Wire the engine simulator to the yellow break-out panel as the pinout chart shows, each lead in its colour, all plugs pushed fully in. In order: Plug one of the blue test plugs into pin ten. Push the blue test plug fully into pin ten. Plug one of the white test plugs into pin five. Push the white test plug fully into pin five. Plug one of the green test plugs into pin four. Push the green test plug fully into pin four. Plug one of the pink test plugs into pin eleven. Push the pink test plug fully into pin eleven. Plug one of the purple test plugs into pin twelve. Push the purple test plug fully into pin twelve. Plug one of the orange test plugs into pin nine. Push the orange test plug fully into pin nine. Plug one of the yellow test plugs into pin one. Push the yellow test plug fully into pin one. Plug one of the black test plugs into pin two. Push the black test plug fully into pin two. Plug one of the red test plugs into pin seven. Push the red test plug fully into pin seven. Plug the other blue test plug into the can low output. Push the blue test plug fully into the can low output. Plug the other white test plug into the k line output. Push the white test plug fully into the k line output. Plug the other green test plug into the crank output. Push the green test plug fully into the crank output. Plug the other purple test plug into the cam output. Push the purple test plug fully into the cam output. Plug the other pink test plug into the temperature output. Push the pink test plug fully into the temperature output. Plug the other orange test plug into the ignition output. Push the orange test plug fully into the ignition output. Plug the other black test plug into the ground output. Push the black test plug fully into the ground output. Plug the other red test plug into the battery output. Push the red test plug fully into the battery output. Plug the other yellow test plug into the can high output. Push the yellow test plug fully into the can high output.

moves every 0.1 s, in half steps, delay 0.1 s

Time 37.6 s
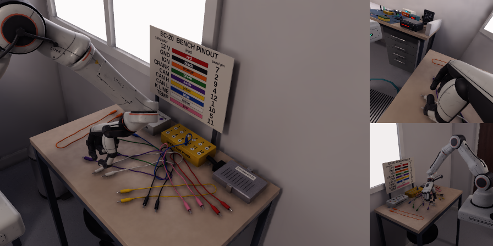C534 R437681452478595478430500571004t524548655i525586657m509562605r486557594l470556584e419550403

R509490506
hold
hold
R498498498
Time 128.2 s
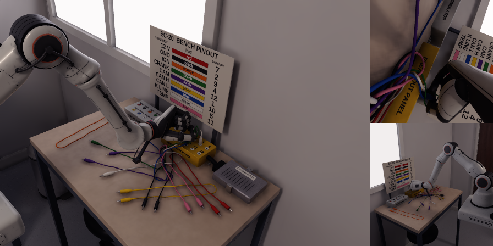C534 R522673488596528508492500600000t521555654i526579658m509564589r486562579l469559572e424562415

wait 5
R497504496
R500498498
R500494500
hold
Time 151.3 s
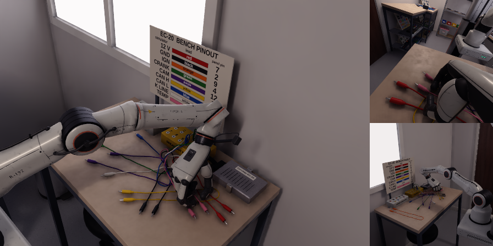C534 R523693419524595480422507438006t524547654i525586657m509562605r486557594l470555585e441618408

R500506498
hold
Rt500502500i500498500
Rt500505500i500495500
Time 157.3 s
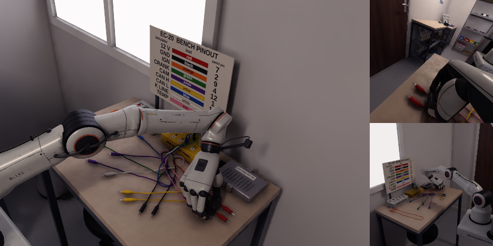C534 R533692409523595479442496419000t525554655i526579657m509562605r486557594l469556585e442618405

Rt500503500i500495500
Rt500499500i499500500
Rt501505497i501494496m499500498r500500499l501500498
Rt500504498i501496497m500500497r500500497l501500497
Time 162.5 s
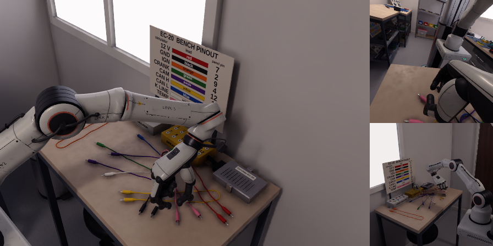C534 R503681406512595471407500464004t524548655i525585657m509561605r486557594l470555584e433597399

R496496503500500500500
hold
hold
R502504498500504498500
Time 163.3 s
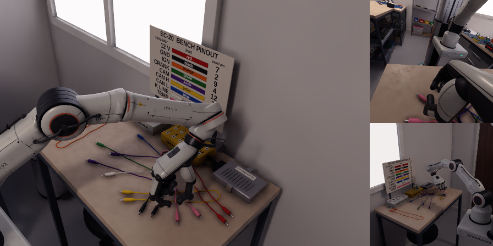C534 R504684406511595470403503474004t524548655i525585657m509561605r486557594l470555584e437601398

R511530492503526493500
R507526493501518494500
R502522491502510498500i501500500
R501516494
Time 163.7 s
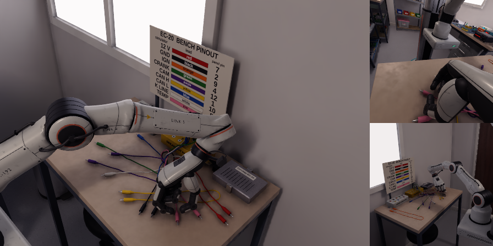C534 R506690405509595469401506490004t524548655i525585657m509561605r486557594l470555584e439604396

R499510496i500499500
R498508498
R498506498i499500500
R498504498
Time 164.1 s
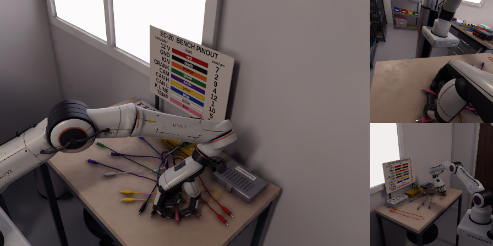C534 R506693404509595470401506492004t524548655i526585656m509561605r486557594l470555584e440605395

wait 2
Rt500503500i500498501
Rt500505500i500496501
hold
Rt500504500i500496500
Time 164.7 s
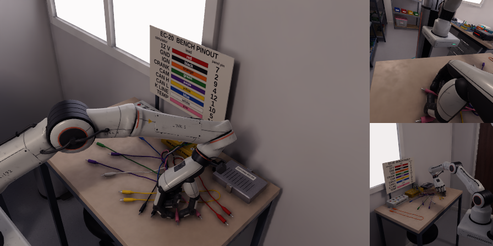C534 R506693404508595470401506492000t525552655i526583656m509561605r486557594l470555584e440605395

Rt500498500i500495500
Rt500502498i500497498
Ri500498499m500501498r500500498l500501499
Rt500504498i500498499r500501497l500501498
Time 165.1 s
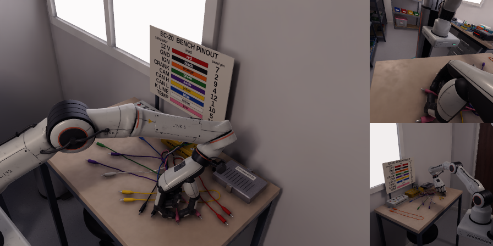C534 R506693404509595470401506492000t524552654i526580655m509562604r486557593l470555584e440605395

Rm500500497
Rr500500498l501500498
hold
hold
R500494500
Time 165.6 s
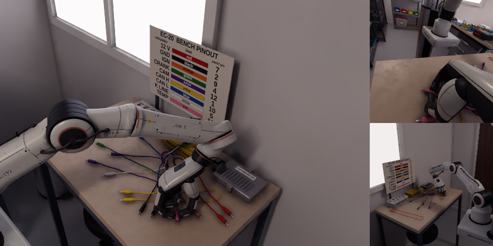C534 R506693404509595470401506492000t524553654i526580655m509562601r486557590l470556581e440605395

R500486500502500500500
R499470504506500501500t501503499
R500454510510500500500m500500499r500501499
R504440520520502500500l500500499
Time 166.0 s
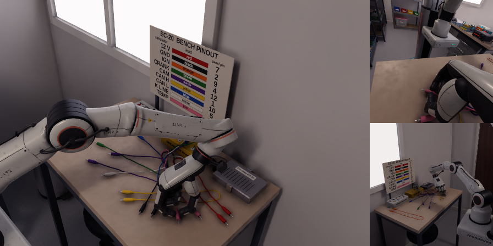C534 R506689405508596473401506492000t524553654i526580656m509562601r486557590l470556581e439603394

R507434527529502501500m500500499
R509432537537502501500
R511434547545504503500
R512438553552504504500
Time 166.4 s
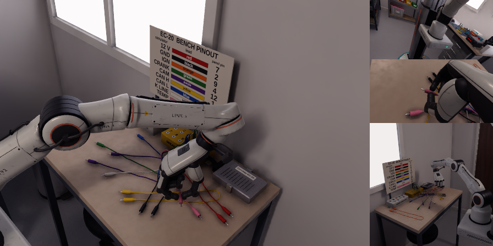C534 R508675414507600496400507495000t525553654i526580656m509562600r486558589l470556581e439600390

R513444557555504502500
R514446560557504501500
R514450560558504503500
R516462564560504503500
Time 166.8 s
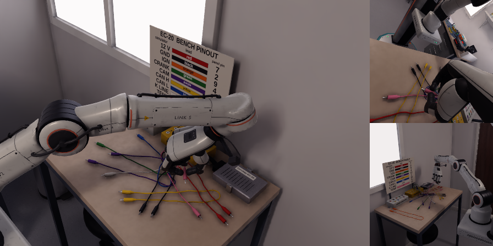C534 R511662428506593535400506500000t525553654i526580656m509562600r486558589l470556580e441601385

R514476564558504503500t500503499i500497498
R515486568558504503500t501504499i501496498
R516496570560504503500i501495498m500500499
R514504573557504501500t501505498r500500499
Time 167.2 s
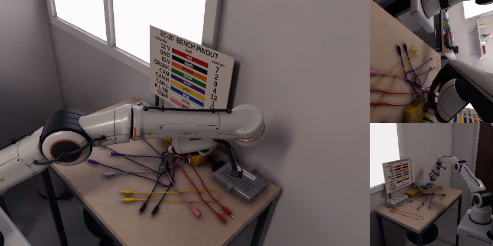C534 R514656443504575566400502504000t525553654i526580656m509562600r486558589l470556580e443604382

R514508575555504502500t501506498i501494498l500501499
R514514573549504501500t501507497i501493497m500500499
R511518569539504501500
R507520560527504501500t500509496i501492496m500500499r499500499l501500499
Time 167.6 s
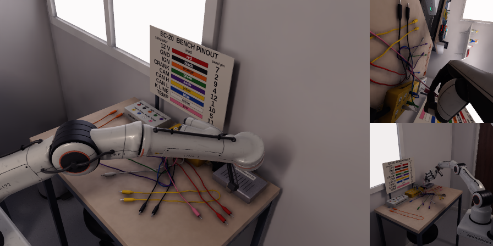C534 R517657459505544590400498507000t525553654i526579656m509562599r486558588l469557580e447611383

R505522548518502501500
R502518530t501510495i502491495m500500499r500501498
R499512516504502499500t501510495i502490495m500500498l500500499
R498504509t501511495r500501498l500500498
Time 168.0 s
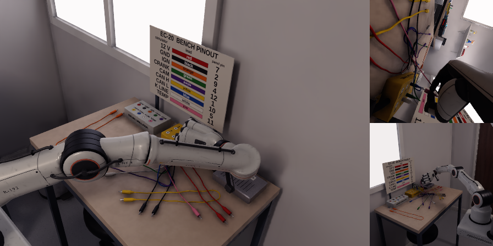C534 R519661470506531595400496507000t525554654i526579656m509562598r486558587l470557579e449619386

Ri502489494m500501497r500501497l500501497
Rt502512495m500500496r500501496l501501497
R498498498m500500496r500501496l501501497
Rm500501496r499501497l500501497
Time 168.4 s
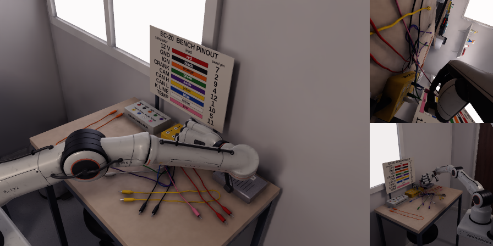C534 R519661471506530595400496508000t525554655i526579657m509562594r486559583l469558576e449619386

hold
Rt501512494i502488494m500501497r499501498l500501499
hold
hold
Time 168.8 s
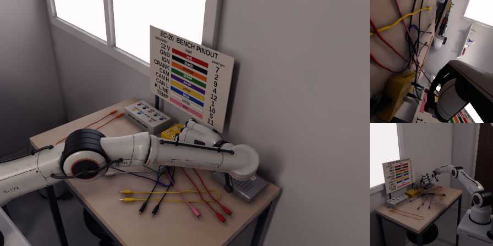C534 R519661471506530595400496508000t525554655i526579657m509564590r485561580l469559573e449619386

hold
hold
hold
hold
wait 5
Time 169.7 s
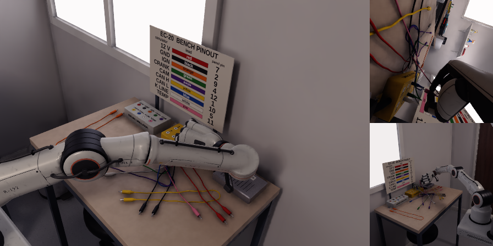C534 R519661471506530595400496508000t525554655i526579657m509564589r485561580l469559573e449619386

hold
hold
hold
hold
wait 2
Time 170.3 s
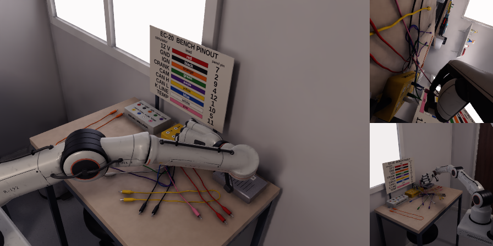C534 R519661471506530595400496508000t525554655i526579657m509564589r485561580l469559573e449619386

hold
hold
hold
hold
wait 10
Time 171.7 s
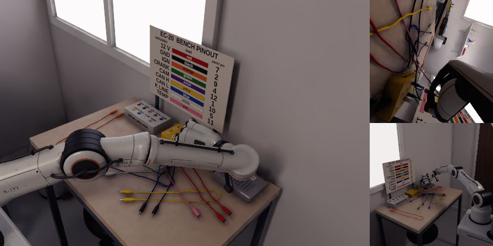C534 R519661471506530595400496508000t525554655i526579657m509564589r485561580l469559573e449619386

hold
hold
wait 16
R499504506506500497500
R500512512509500494500
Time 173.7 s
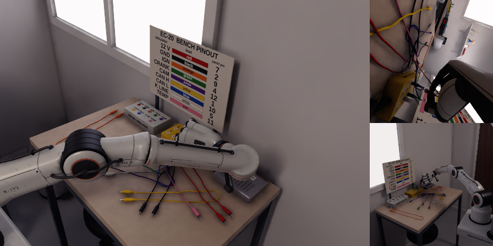C534 R519661471506530595400496508000t525554655i526579657m509564589r485561580l469559573e449619386

R498522513507500497500
R497526507504500497500
R498532500
R498532498
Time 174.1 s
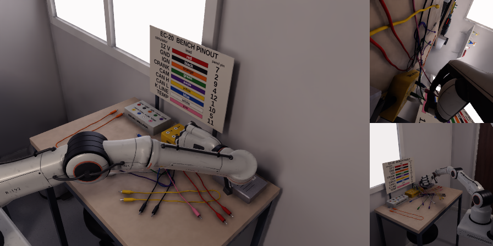C534 R519666474507525596400498508000t525554655i526579657m509564589r485561580l469559573e450622387

R498522498
R498510500
R495504507500500500500
R492500514
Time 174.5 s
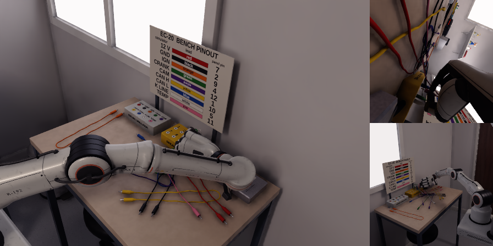C534 R519671474507525597400498508000t525554655i526579657m509564589r485561580l469559573e451624387

hold
hold
R498502498
R498506500
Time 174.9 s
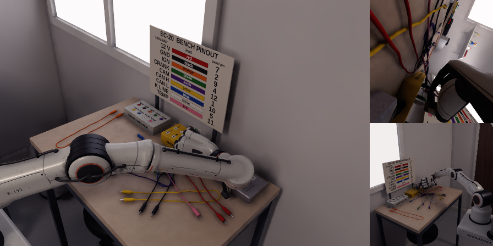C534 R519671475507525597400498508000t525554655i526579657m509564589r485561580l469559573e451624388

R498508502
R496506503
R496504501
R495504497t502515492i503485492
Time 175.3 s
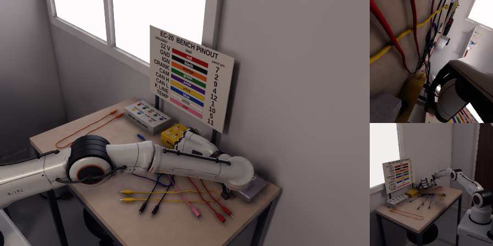C534 R519673476507525597400498508000t525554655i526579657m509564589r485561580l469559573e451625388

R495506497t502518490i503483490
R497506496t503520489i504481488
R502506498t503522487i500478485
R506504497t505524486i497475483
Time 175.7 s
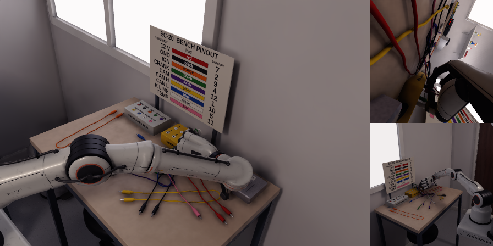C534 R518674476507525597400498508000t522556654i531580658m509564589r485561580l469559573e451625388

R500500500t508525485i503474483
R496498501
hold
hold
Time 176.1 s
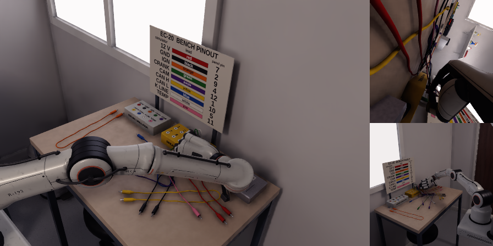C534 R519675475507525596400498508000t521555655i526579657m509564589r485561580l469559573e451625388

hold
hold
Rt509526484i505475484
hold
hold
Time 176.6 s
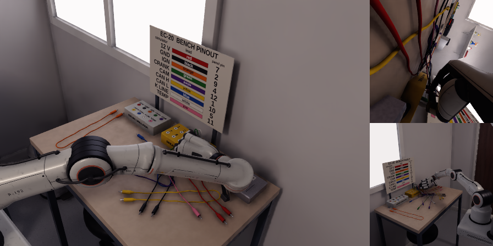C534 R519674475507525596400498508000t521555655i527579657m509564589r485561580l469559573e451625388

hold
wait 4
Rt510526484
hold
hold
